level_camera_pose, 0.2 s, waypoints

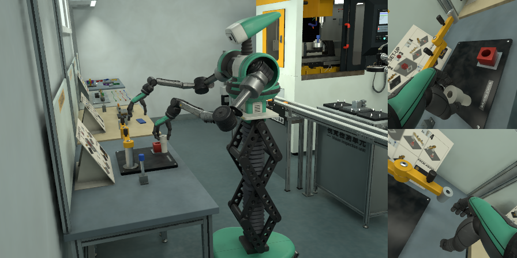R -373 492 2234, 1 100 0, -98 1 -19, 70, tips 15 4 124, 21 89 125, 4 90 125, -12 90 122, -28 91 109. L -192 561 1916, 0 100 -2, 94 -1 -33, 35, tips 15 -22 124, 21 -71 125, 4 -73 126, -12 -65 122, -28 -66 109. Base. Camera 717, -1 26 97, 100 5 0
R407623808501600500402501481070t500500500i500500500m500500500r500500500l500500500 L452640729500600498594499467035t500500500i500500500m500500500r500500500l500500500 B500500500

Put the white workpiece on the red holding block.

R407623809500600501402500482070i500501500r499500500 L447638743500600499589499454020t503467489i499522494m501515495
